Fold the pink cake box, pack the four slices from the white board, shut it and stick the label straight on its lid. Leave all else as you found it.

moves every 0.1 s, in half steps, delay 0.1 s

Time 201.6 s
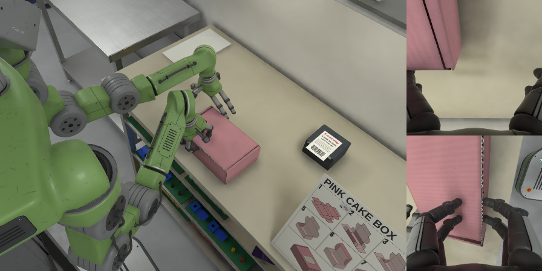C552 R500749442523595521428531438029t518477644i518521644m482522644r482475643e459712360 L514754495516598513436500577126t518601627i518399630m482399629r482601629e440693444

R510508508504500492500t500499501i500493499m500493499r500501501
Rt500493503i500498501m500497501r500493504
R506508506t500492503i500500501m500499501r500491504 Li500496496
Rt500493502i500508502m500507502r500487505 Li500495496
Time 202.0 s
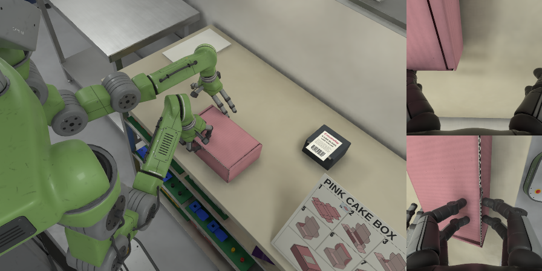C552 R501749443527593524430536439029t518477645i518522645m482523645r482483642e458713359 L515754496516598513434500575126t518601627i518400631m482399629r482601629e440692445

Rt500491501i500514501m500513501r500480505
R499500498500500500500t500487501i500520501m500519501r500473504 L500498500500500500500i500494495
Rt500486501i500521500m500521500r500469502 L499498498
Rt500490500i500510500m500511500r500479500
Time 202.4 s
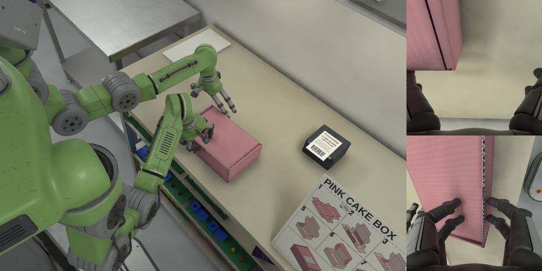C552 R502749443527593524430536439057t518465647i518538647m482538647r482461647e458713359 L515755496515598513433501575126t518601627i518396627m482399629r482601629e441692445

Ri500502500m500502500r500497499 Li500501500
Rr500507500 Li500501501
R499500498m500497500r500509500 Li500501501
R501504502 L497500495502506499500
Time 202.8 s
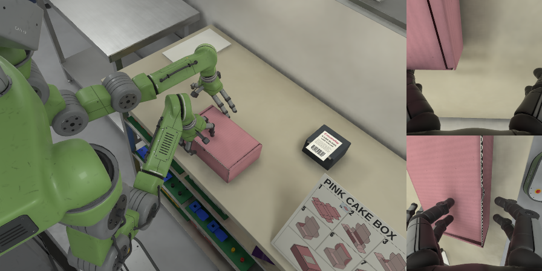C552 R501749443527593524430536439071t518457646i518544647m482544647r482453647e458713359 L515754496516598513434500575126t518601627i518398629m482399629r482601629e440693445

R504506502499502498500i500499500 L497500492502508499500
L497500492
hold
hold
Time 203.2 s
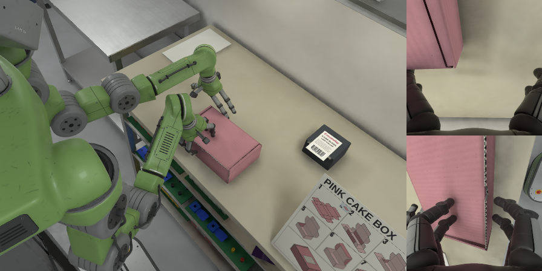C552 R502750443528593523429536439070t518457646i518543647m482543647r482457647e459713360 L515754495517598513437501577126t518601627i518398629m482399629r482601629e439693444

R490476488t500501500i500499500m500499500r500501500 L490462514501494502500
R482452476t500507500i500493500m500493500r500506500 L479422530501488502500
R485442462t500512500i500488500m500488500r500512500 L465392528502488499500
R495446453t500512500i500488500m500488500r500512500 L447394511
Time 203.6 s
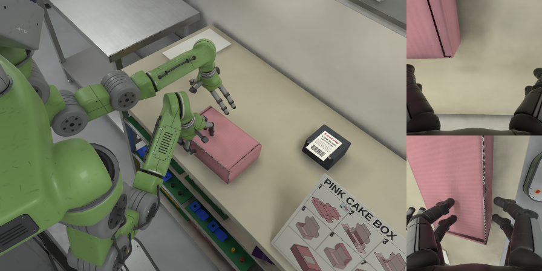C552 R500744441528593524429536439063t518461646i518540647m482540647r482460647e457712357 L512745499515598514433500574126t518601627i518398629m482399629r482601629e438688446

R510448446t500512500i500488500m500488500r500512500 L428416504
R519450442500500500500t500501500i500498500m500498500r500502500 L413446509499502503500
R526458449502500496500t500507498i500489497m500489497r500511497 L396476516499504503500
R534464461504500492500t500502500i500497500m500498500r500503500 L386492523498504501500
